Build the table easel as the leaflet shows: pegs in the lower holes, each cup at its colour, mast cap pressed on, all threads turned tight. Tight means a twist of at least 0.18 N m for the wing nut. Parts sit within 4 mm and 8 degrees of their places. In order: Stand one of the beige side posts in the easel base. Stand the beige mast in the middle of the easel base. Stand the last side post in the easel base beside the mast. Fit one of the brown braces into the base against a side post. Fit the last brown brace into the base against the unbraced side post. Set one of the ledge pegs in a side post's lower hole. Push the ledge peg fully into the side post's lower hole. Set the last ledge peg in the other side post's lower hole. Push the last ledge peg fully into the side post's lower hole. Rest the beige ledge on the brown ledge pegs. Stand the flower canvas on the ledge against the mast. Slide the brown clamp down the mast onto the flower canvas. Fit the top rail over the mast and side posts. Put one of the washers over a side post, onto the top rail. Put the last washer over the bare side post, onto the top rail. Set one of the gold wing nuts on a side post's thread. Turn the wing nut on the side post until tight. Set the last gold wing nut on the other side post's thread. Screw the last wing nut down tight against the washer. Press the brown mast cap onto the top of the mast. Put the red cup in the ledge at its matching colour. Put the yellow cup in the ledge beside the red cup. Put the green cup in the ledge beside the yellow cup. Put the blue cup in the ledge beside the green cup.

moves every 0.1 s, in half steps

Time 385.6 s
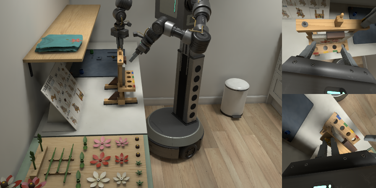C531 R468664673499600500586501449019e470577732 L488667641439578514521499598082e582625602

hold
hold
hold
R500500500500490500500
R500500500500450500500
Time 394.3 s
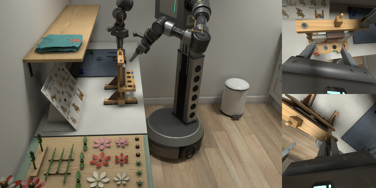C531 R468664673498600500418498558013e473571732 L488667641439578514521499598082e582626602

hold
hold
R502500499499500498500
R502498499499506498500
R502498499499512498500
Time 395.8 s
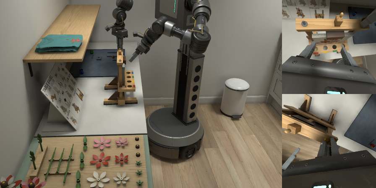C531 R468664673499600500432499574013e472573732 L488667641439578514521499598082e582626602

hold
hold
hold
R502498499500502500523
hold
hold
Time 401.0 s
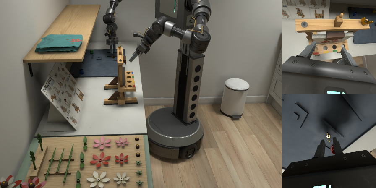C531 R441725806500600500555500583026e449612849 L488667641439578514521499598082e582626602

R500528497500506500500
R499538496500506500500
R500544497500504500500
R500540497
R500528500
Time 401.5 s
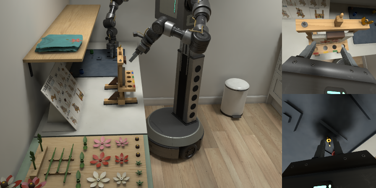C531 R440735806500600500559500581026e448618845 L488667641439578514521499598082e582626602

R500518500
hold
R500502500500500500480
hold
hold
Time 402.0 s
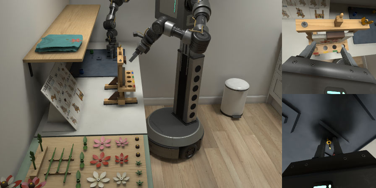C531 R440737806500600500559500581018e448620844 L488667641439578514521499598082e582626602

hold
hold
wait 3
R501492502
R503482500
R503466498e498474511
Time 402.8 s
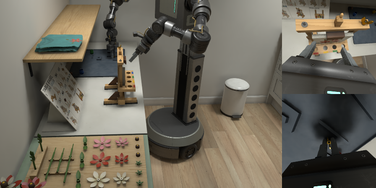C531 R441736806500600500559500581013e449619845 L488667641439578514521499598082e582626602

R506452491498502501500e499468516
R513442475492504503500e504468522
R527440457488506504500e506474521
R542442433480508507500e507482520
R554446416476510508500e506494511
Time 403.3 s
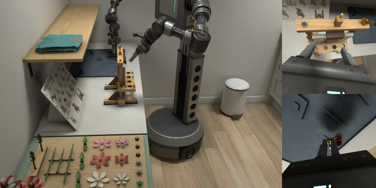C531 R446721797496600491562509578013e450612850 L488667641439578514521499598082e582626602

R560450404473510511500e500502500
R564452399471512512500e495512486
R564454396473512511500e485516466
R563456394479510509500
R562460393485510506500
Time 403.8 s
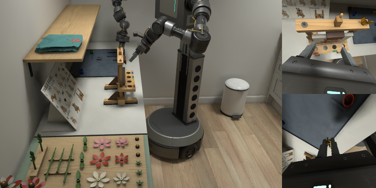C531 R462709771484594470567532567013e446614843 L488667642439578514521499598082e582625602

R562464390490508503500
R558470391496508501500e453484287
R555472390501506502500
R553474394506506501500
R551476401507506500500
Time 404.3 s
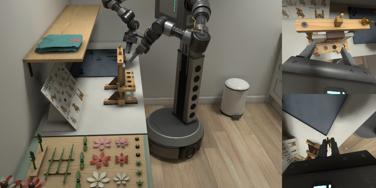C531 R477701742481593468570536561013e438610788 L488667641439578514521499598082e582626602

R539482425506506501500
R525488456503504500500
R511494482
hold
hold
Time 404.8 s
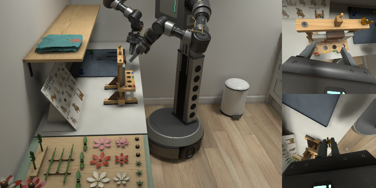C531 R483698731480593471572534560013e444604765 L488667641439578514521499598082e582626602

hold
hold
B500500506
B500500516
B500500527
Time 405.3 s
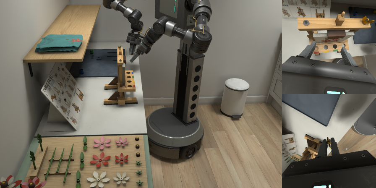C531 R484698729481593470571534561013e444604763 L490667640439578512519499598082e585626602

R502500499 L503500498 B500500538
R502500496 B500500547
B500500556
B500500563
L503498500 B500500569
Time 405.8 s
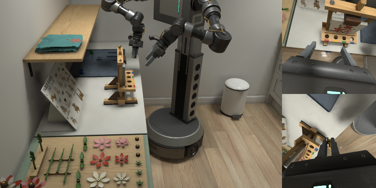C531 R490698711486593467558534574013e445604737 L514667625437578501501499600082e614625606

B500500574
R503498500 B500500577
B500500579
R502500499 B500500579
B500500579
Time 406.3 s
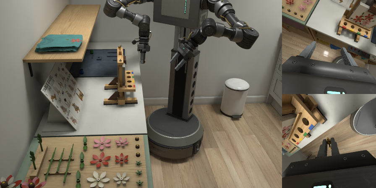C531 R507698688496593465534534587013e456604699 L555667612440578483472499596082e656625623

B500500574
B500500569
L498500501 B500500563
B500500555
R498500501 B500500546
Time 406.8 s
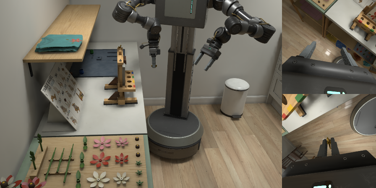C531 R525698673505593465513534593013e474604671 L589667611445578469450499587082e687625646

R497500502 B500500538
L497500500 B500500527
L496500501 B500500516
R496500501 L494500499
hold
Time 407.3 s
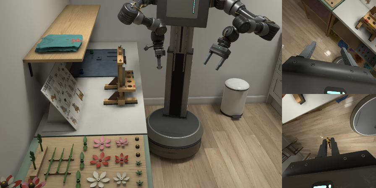C531 R534698668508593465503534594013e482604662 L604667612449578464441499581082e696626656

hold
hold
hold
R498496497500494500500
R490492493500486503500
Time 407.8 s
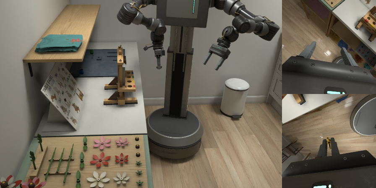C531 R533698668509593466502534594013e480604663 L604667612449578464441499581082e695626656

R478484484499474506500
R470476477499462506500
R463470471500452507500
R459468469500446510500
R457466467498442511500
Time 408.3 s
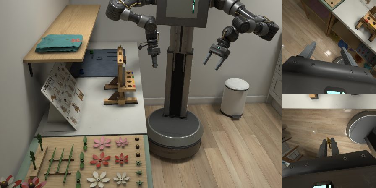C531 R525692662514594470467533588013e460600672 L603667612449578464441499581082e695626656

R457466467498442511500
R457466467500444510500e445464540
R460468470500448510500e460464533
R470476477500460507500e476476521
R481486485499474506500e487484512
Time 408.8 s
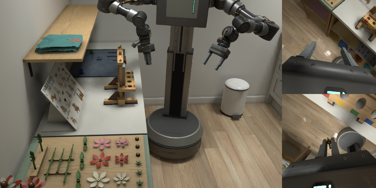C531 R515683654518596477428529563013e447592682 L603667612449578464441499581082e695625656

R491494494500486503500
hold
hold
R500500500
hold
R495496496498494501500
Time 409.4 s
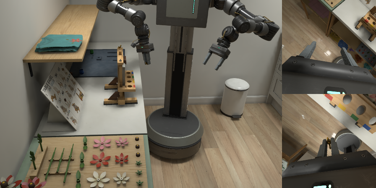C531 R514683653519596478424528559013e447591682 L603667612449578464441499581082e695626656

R490492493500486503500
R481484485501474504500
R471478479500464507500
R462472473499454508500
R457468470500446510500
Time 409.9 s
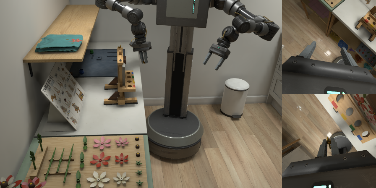C531 R508678649519597483410524537013e444587685 L603667612449578464441499581082e695626656

R455466467498442511500
R455466467498442511500e505458504
R454468469500444513500e509462498
R456466468500444513500e512464496
R456466468501442512500e515466494
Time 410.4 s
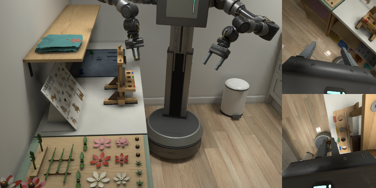C531 R496669640515598492402514486013e445577686 L603667612449578464441499581082e695625656

R453466468500442510500e520464493
R452466466498442511500
R455466467498442511500
R455466467500442513500
R455468467500444513500
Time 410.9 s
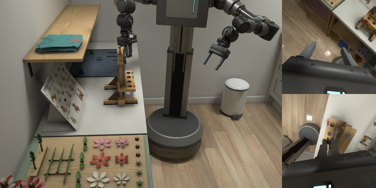C531 R483661632508600498421506439013e451568684 L603667612449578464441499581082e695626656

R453466465500442513500
R455468467498444511500e523484487
R461478472499454508500
R471494482500466507500
R484504489499480506500
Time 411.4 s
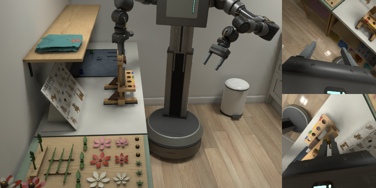C531 R473654624500600500455500411013e457564681 L603667612449578464441499581082e695625656

R494510495500492503500
hold
R500504500
hold
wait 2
R501502502
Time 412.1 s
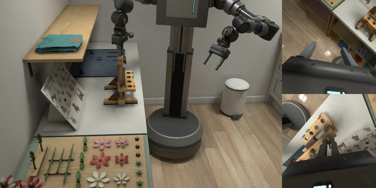C531 R472656623499600500458499409013e457565680 L603667612449578464441499581082e695625656

R501504502
R500508500499500498500
R500510500
R498512501
R500510500
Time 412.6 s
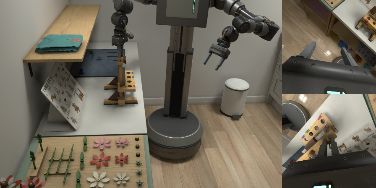C531 R472658623499600499458499409013e456566680 L603667612449578464441499581082e695625656

R500510500499500498500
R500510500e493514500
R500512500e492520499
R500512500e493520498
R500510500
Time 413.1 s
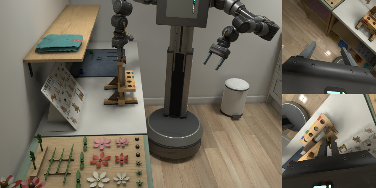C531 R472661623500600499458499409013e455570680 L603667612449578464441499581082e695625656

R501508502
R501508502
R501508502
R500500500
hold
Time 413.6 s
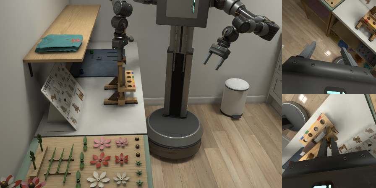C531 R472662624500600499458499409013e455571679 L603667612449578464441499581082e695625656

hold
hold
hold
hold
hold
R499500498502510499500
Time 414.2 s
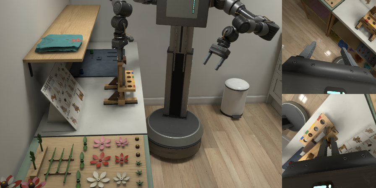C531 R472662623500600499457499410013e455571679 L603667612449578464441499581082e695625656

R499500498502550499500
R500500500502594499500
R500500500500618500500
R498500501500624500500e494510502
R498500501499622498500
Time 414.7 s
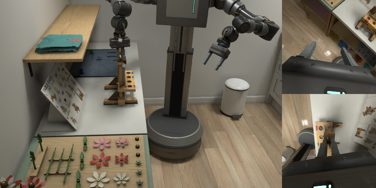C531 R472662623500600499406500466013e453575679 L603667612449578464441499581082e695625656

R501500502500624500500e502500499
R501500502502622499500e503500498
R501500502500622497500e501492502
R500500500500622497500
R500500500499622498500e500500500
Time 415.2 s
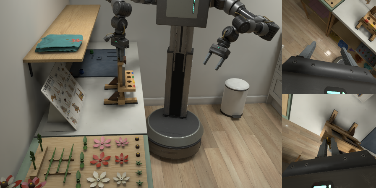C531 R472663623500600499436501577013e453575679 L603667612449578464441499581082e695626656

R500500500499624498500e500500500
R500500500500624500500e503498498
R500500500502622499500e502500499
R500500500500622497500e502498499
R500500500499622498500e500498500
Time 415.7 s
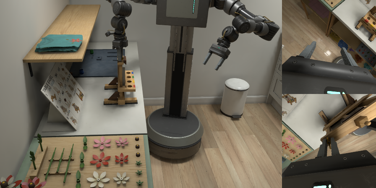C531 R472663623500600499541501591013e453575679 L603667612449578464441499581082e695626656

R500500500500622500500e502500499
R500502500500622500500e502502499
R500502500502622499500e502502499
R500502500500622497500e500500500
R500502500499616498534e500500500
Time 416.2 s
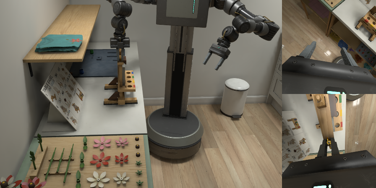C531 R472663623500600499600501504013e454575679 L603667612449578464441499581082e695625656

R500500500500574500500
hold
hold
R500500500500500500500
R500500503
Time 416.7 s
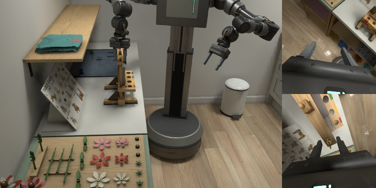C531 R472663623499600500598501482047e454575679 L603667612449578464441499581082e695626656

R500500503500492500500
R500500500500450500500
R500500500500404500500
R500500500500382500500e508474501
R500498500500378500500
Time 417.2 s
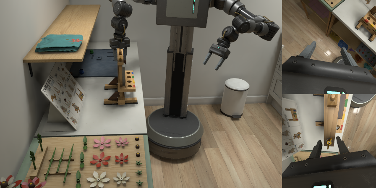C531 R472663623500600499588501547047e455572679 L603667612449578464441499581082e695626656

R500498500500376500500e504490499
R500500500498376501500
R500500500500374503500e498500501
R500498500500376503500
R500500500501378502500e500500500
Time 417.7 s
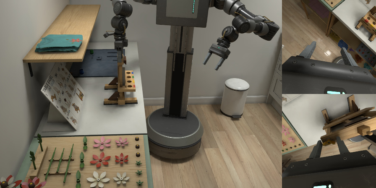C531 R472663623499600499496501600047e455570679 L603667612449578464441499581082e695625656

R500500500500376500500e497506500
R500500500500376500500
R498500501501376502500e500502500
R501500502501376502500
R501500502500384500461e497502502
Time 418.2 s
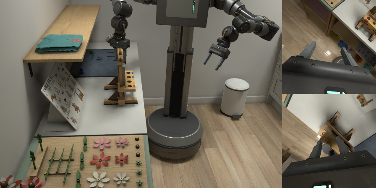C531 R472663623500600500408500539047e456570679 L603667612449578464441499581082e695625656

R500498500500428500500
R500500500500472500500
hold
hold
hold
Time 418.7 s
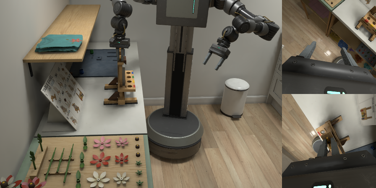C531 R472663623500600499402500518014e456570679 L603667612449578464441499581082e695625656

hold
hold
R500500500500510500495
R500500500500550500500
R500500500499596498500
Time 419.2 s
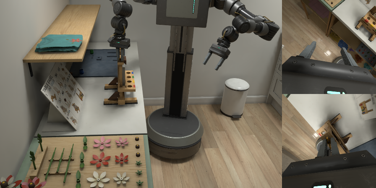C531 R472663623500600499409500541014e455571679 L603667612449578464441499581082e695625656

R500500500499618498500
R500500500499622498500
R498500501500624500500e499508498
R500500500502624499500e502500499
R501500502500624497500e502498499
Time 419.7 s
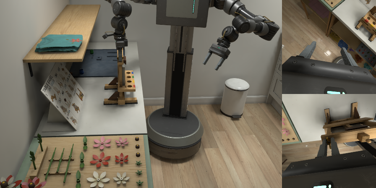C531 R472663623500600499497501600014e453575679 L603667612449578464441499581082e695625656

R501500502499624498500e500498500
R498500501500624500500e501494502
R500500500500624500500
R500500500500622500500e502502499
R500500500499622498500e501492502
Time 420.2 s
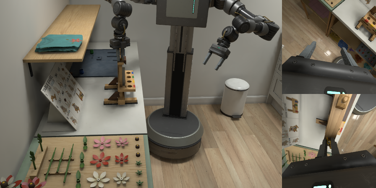C531 R472663623499600499589501547014e454575679 L603667612449578464441499581082e695625656

R500500500500622497500e503498498
R500500500500616497533e498502501
R500500500500574500500
R500500500500528500500
hold
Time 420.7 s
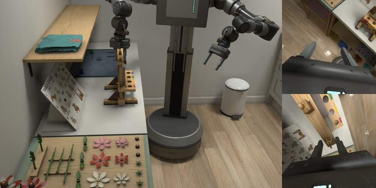C531 R472663623499600500598500481047e454575679 L603667612449578464441499581082e695625656

hold
hold
R498500501500492500500
R498500501500450500500
R500500500500404500500e506482501
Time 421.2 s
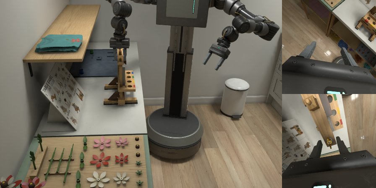C531 R472663623500600499600500505047e454575679 L603667612449578464441499581082e695625656

R503500500500380500500
R501498502498378501500
R500498500498378501500
R498500501501376502500e504492499
R500500500501376502500e502500499
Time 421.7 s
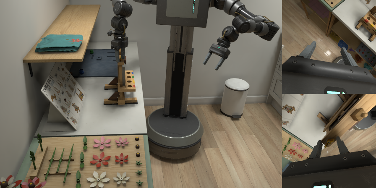C531 R472663623500600499540501592047e455570679 L603667612449578464441499581082e695625656

R500500500501376502500e498504501
R500500500498374501500
R500500500500378500500e498500501
R501498502501376502500
R501500502501376502500e500502500
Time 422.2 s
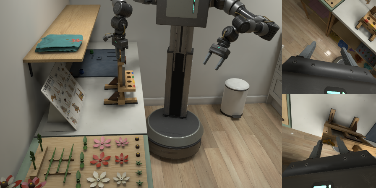C531 R472663623500600499434500575047e456570679 L603667612449578464441499581082e695625656

R500500500498376501500e495502504
R500502500500386500462e497502502
R498500501500428500500
R500500500
R500498500500496500500
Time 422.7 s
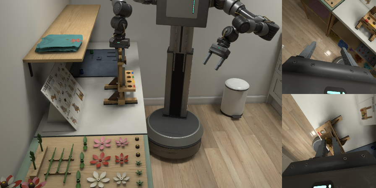C531 R472663623500600499402500518015e455570679 L603667612449578464441499581082e695625656

R502498499500500500500
R500500500
hold
R500500500500500500495
hold
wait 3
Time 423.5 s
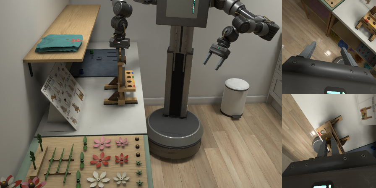C531 R472663623500600499402500518013e456570679 L603667612449578464441499581082e695626656

R500500500500550500500
R500500500499600498500
R498500501499622498500
R498500501499624498500
R500500500502622499500e499510498
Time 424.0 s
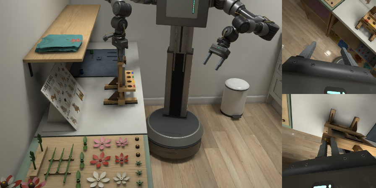C531 R472663623500600499454501589013e453575679 L603667612449578464441499581082e695626656

R501500502502624499500e502502499
R503500500500624500500e503494500
R500500500499626498500e500498500
R500500500499624498500e502498499
R500500500499624498500e498500501
